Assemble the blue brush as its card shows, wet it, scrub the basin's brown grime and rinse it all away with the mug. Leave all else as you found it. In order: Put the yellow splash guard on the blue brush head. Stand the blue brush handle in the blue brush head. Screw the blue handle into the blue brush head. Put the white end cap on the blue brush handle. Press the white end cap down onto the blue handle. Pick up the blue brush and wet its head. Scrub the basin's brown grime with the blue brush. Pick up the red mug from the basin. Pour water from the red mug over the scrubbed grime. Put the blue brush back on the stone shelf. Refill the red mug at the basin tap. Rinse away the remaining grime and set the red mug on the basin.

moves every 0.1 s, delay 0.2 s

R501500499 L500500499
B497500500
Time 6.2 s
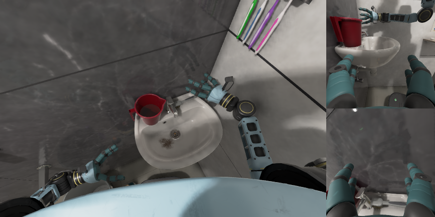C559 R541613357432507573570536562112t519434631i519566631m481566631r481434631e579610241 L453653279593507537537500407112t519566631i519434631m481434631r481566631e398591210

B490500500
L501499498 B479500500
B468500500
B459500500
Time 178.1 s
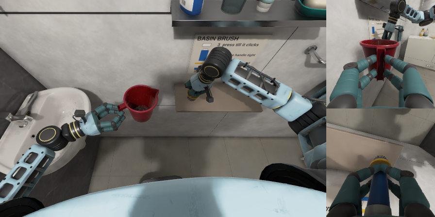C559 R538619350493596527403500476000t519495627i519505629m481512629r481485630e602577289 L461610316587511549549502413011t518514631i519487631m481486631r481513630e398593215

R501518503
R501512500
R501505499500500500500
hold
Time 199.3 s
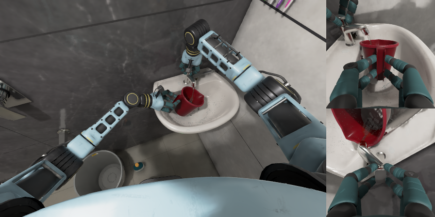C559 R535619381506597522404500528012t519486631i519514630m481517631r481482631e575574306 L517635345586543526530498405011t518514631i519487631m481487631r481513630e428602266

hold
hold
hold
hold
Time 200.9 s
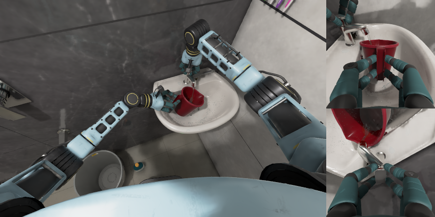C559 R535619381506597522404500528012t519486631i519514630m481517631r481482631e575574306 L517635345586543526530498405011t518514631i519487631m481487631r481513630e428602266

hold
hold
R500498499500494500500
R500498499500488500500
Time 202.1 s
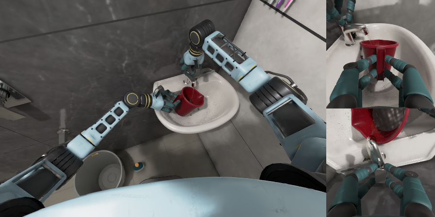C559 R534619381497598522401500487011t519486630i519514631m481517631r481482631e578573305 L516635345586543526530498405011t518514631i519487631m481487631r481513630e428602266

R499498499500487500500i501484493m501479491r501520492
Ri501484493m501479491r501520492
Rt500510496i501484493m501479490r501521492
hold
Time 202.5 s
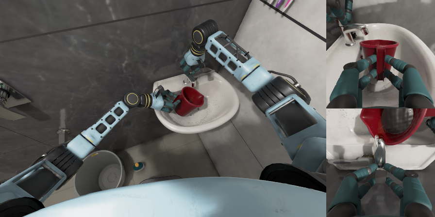C559 R534619381492597521407500464011t518486630i519514631m481517631r481481631e580573305 L516635345586543526530498405011t518514631i519487631m481487631r481513630e428602266

hold
Rt500505498i501492497m501489496r501511496 L501498493500500499500
Rt499500500i500501500m500501500r500501500 L503497488
Rt500498500i500502500m500502500r500498500 L504497484500500498500
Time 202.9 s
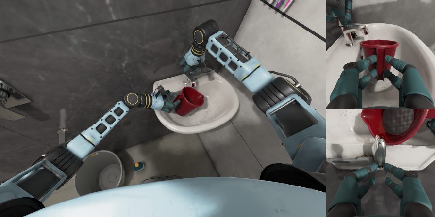C559 R534619381491597521407500463011t519487630i519514631m481516631r481481631e580573305 L516635345586543526530498405011t518514631i519487631m481487631r481513630e428602266

Rt500496500i500503500m500504500r500496500 L504496483501500498500
Rt500489500i500509500m500509500r500491500 L505495482
Rt500488500i500511500m500508500 L504494482501500498500
Rt500492500i500508500m500504500r500497500 L504491483
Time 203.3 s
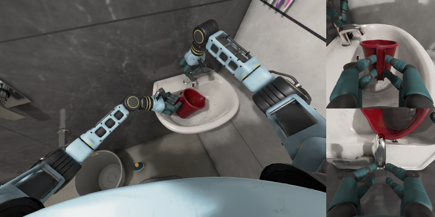C559 R534619381491597521407500463017t519484631i519517631m481519631r481478631e580573305 L518634341587542526530498405011t518514631i519487631m481487631r481513630e426603263

Rt500498500i500503500m500501500 L503487485501500497500e492500495
Rr500502500 L500479488501500496500
R500498498 L497474491501500496500
R500491497 L494471493501501496500
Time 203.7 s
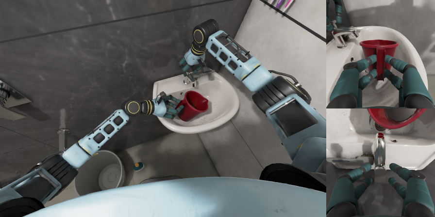C559 R534618381491598520407500462037t519473631i519527631m481526631r481472632e580572305 L520632335587541527530498405011t518514631i519487631m481487631r481513630e424604260

R500483495 L490471493502501496500
R501478492 L482472492502500496500
R504477488e511493499 L475474490501500496500
R508478478501500499500e521496493 L470476488501500496500
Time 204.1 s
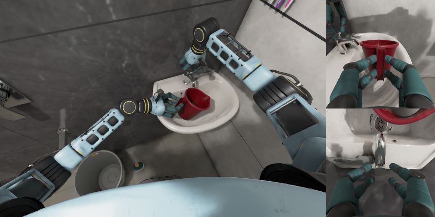C559 R534616381491597521407500462037t519474631i519527631m481526631r481474632e581572305 L518623333589537527530498405011t518514631i519487631m481487631r481513630e420603259

R513481467503500499500e531500486 L468478488
R516485455503501500500 L467481488501500497500
R517488447504501500500 L466483488501499497500
R513493442504501500500 L464486488501498497500
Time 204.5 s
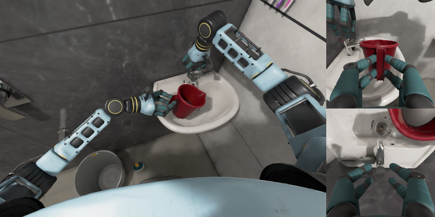C559 R537609374492597522407501462037t519474631i519527631m481526631r481474632e588571303 L508614330590533528530498405011t518514631i519487631m481487631r481513630e411601254

R505498439504500500500 L463488489501498498500
R494505438503500500500 L462491489501497498500
R485511439503501500500 L461494489501497498500
R479515440503501499500 L461496489501496499500t501474486m500540468
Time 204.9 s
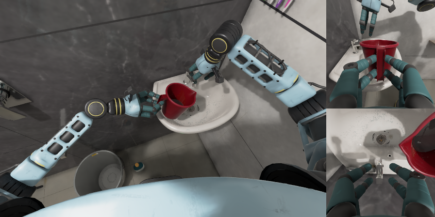C559 R541606356492596528407503464037t519474631i519527631m481526631r481474632e602572293 L496609326590531530532498405011t518514631i519487631m481487631r481513630e402597247

R476516440503501500500 L461497490501496499500
R472516442504500500500 L465497491501496499500
R469516445505501500500 L471497492500497499500
R466515453505501500500 L481498494500498499500
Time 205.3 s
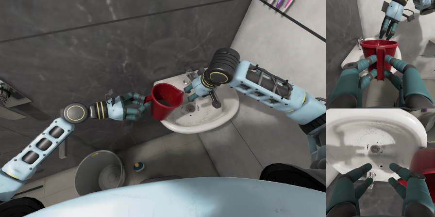C559 R535610336493594533407506465037t519474631i519527631m481526631r481474632e607575286 L482607323589530534536499407011t519513631i519487631m481487631r481513630e394592238

R464514462505501500500
R461513470506501500500
R459512476507501500500
R457511479508501500500
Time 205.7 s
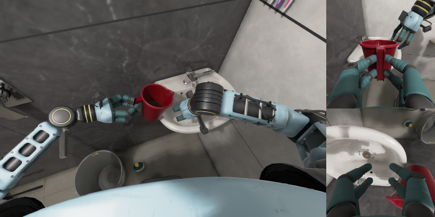C559 R524616319494592539406508466037t519474631i519526631m481526631r481474632e601583286 L475607321588529537539498408011t519513631i519487631m481487630r481513630e391589233

R457510481508501500500
R461509484507501500500
R468507487505501500500
R480504492503500500500
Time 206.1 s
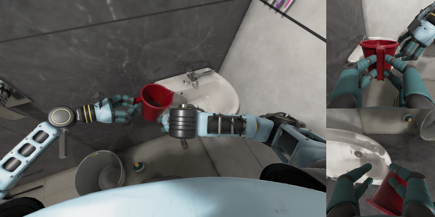C559 R509620312495588548406512469037t519474631i519526631m481526631r481474632e585592289 L475607321588529537539498408011t519513631i519487631m481487630r481513630e391589233

hold
hold
hold
hold
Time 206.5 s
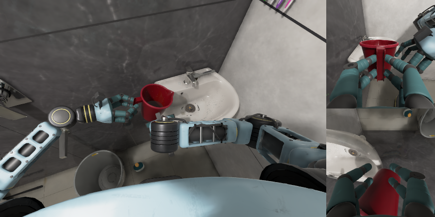C559 R501622309496585552406514470037t519474631i519526631m481526631r481474632e576595290 L475607321588529537539498408011t519513631i519487631m481487630r481513630e391589233

hold
R501500499
R502500499 L502499498
hold
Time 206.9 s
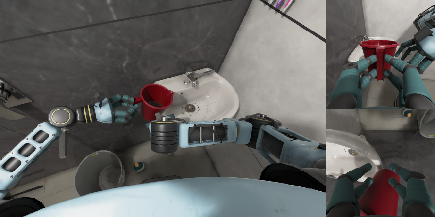C559 R501622309496586552406514470037t519474631i519526631m481526631r481474632e576595290 L475607321588529537539498408011t519513631i519487631m481487630r481513630e391589233

hold
hold
hold
R500500500t500511500i500488500m500489500r500511500
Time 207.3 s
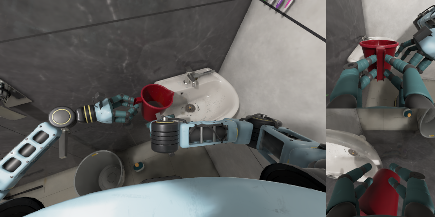C559 R501622309496586552406514470037t519474631i519526631m481526631r481474632e576595290 L475607321588529537539498408011t519513631i519487631m481487630r481513630e391589233

R499500502t500502500i500496499m500496499r500505499
R499500503t500507498i500489497m500489497r500512496
R499500503501500501500t500505500i500495500m500495500r500506500
R499500503t500504501i500497501m500497501r500504501
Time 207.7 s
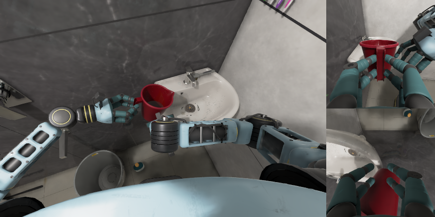C559 R501622309496586552406514470025t519480631i519520631m481520631r481480631e576595290 L475607321588529537539498408011t519513631i519487631m481487630r481513630e391589233

R498500503t500503501i500498501m500499501
R498500503t500503499i500496499m500496499r500504499
R498500503t500508497i500487495m500488496r500512495
R499500503t500503499i500497499m500497499r500504498
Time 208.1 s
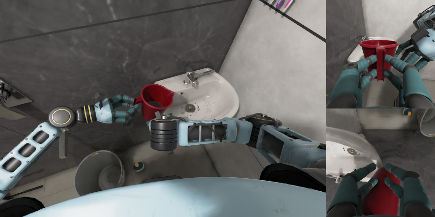C559 R500622311495585552406513470016t519484631i519516631m481516631r481485631e576595290 L475607321588529537539498408011t519513631i519487631m481487630r481513630e391589233

R499500503500501501500t500505498i500493497m500493497r500507497
R499499502t500496502i500506503m500506503r500493503
R500499501t500496502m500507504
Rm500509504
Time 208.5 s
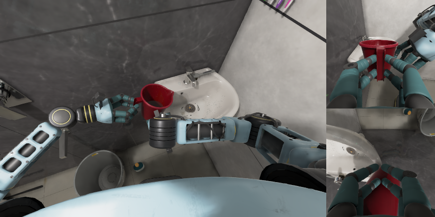C559 R499622312495585552405513470003t519489629i519509628m481509628r481492628e575594291 L475607321588529537539498408011t519513631i519487631m481487630r481513630e391589233

Rm500507503
Rm500506502 Lt499474486m500540470
Rm500505501 L502498499
R499500500 L503495499498501503500
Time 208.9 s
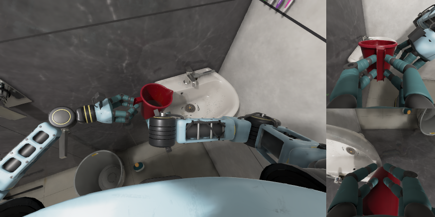C559 R499622313495585552405512471012t519486631i519514631m481514631r481486631e575594291 L475607321588529537539499408011t519514631i519487631m481487630r481513630e391589232

R498499501501499499500 L505492500496501507500
R497499500m500502500 L506489501495501511500
R497498499 L506489501494501512500
R498498498500501500500m500501500 L507488501494501513500
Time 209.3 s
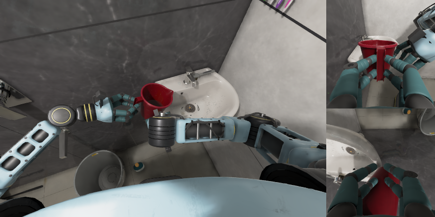C559 R498622313495585552405513470013t519485631i519514631m481516632r481486631e575594291 L475606321587533536539499408011t518514631i519487631m481486630r481513630e390587235

R498499498 L507488501493501513500
R499499499 L508489502493500513500
L509489502493500513500
R500499499m500499500 L510490502493500513500
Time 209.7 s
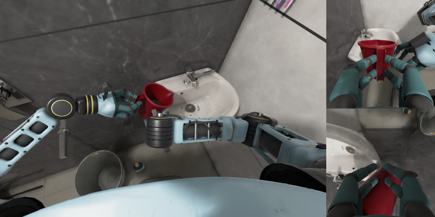C559 R497622312496585553405513470013t519485631i519514631m481517631r481486631e573594291 L477603322581549533539498408011t518514631i519487631m481487630r481513630e388583243

L510490503494500513500
L511491503493500513500
Rm500499500 L511492504493501513500
R502500500m500499500 L513493504493501513500
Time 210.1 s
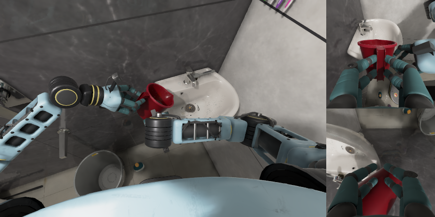C559 R497621312496585553405513471013t519485631i519514631m481516631r481485631e573595291 L480600323571564529540498408011t518514631i519487630m481487630r481513630e390583253

R503501500 L513494504494501513500
R503501500m500499500 L512495504494500512500
R503500500m500499500 L511496503495500510500
R502500500m500499500r500501499 L508497501496500507500
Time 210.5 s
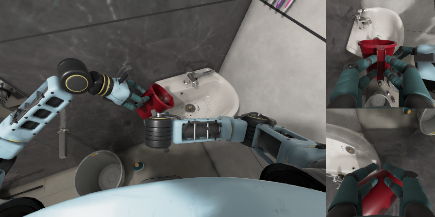C559 R497622312496585553405513471013t519485631i519514631m481515631r481485631e573595291 L483598325560577523540497408011t518514631i519487630m481487630r481513630e396582265

L506498500497500504500
R501500499m500499500 L504498500498500503500
R501500499m500499500 L504498500
Rr500499500 L504498500498501502500
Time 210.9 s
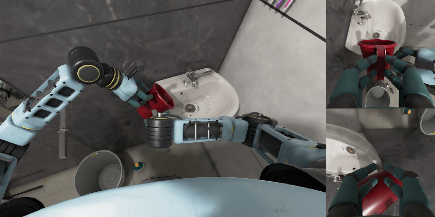C559 R498622312496585553405513471013t519485631i519514631m481515631r481486631e573595291 L486598326552583520540497409011t518514631i519487630m481487630r481513630e401581273

R501500500m500499500 L504499500498501503500
R502500500 L504499500498500503500
L504499500498500503500
R502500500 L504499500498500503500
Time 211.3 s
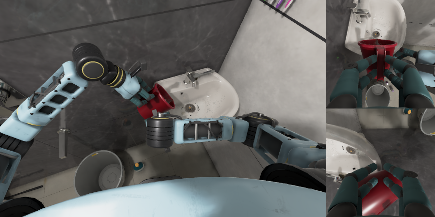C559 R498622312496585553405513471013t519485631i519514631m481514631r481486631e574595291 L487598327549585518540496408011t518514631i519487630m481487630r481513630e403580275

R502500500 L505499500498500503500
R504500501 L507498501498500503500
R507501502 L510498502498500503500
R509501502 L511499503498500503500
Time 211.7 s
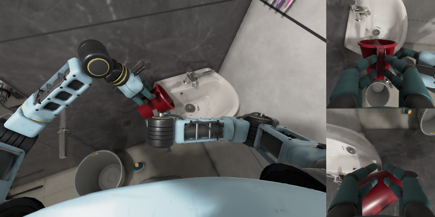C559 R498622313496585553405513471013t519485631i519514631m481514631r481485631e574594291 L489598327545588517540496409011t518514631i519487630m481487630r481513630e406580278

R510501502m500501500 L513499503
R510500502 L513499503499500503500
R510500503m500501500 L513499503498500503500
R509500503 L513499503498500503500
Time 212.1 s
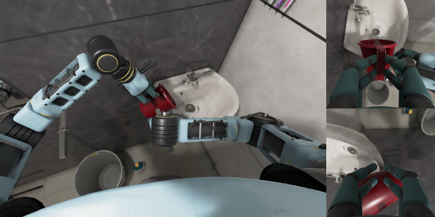C559 R501622313496585553405513471013t519485631i519514631m481514631r481485631e577594290 L492598329542589515541496409011t518514631i519487630m481487630r481513630e410579282

R510501503r500500501 L513499503498501503500
R510501503 L512499503
R510501503 L513499503498500502500
R510500503 L513499503498500502500
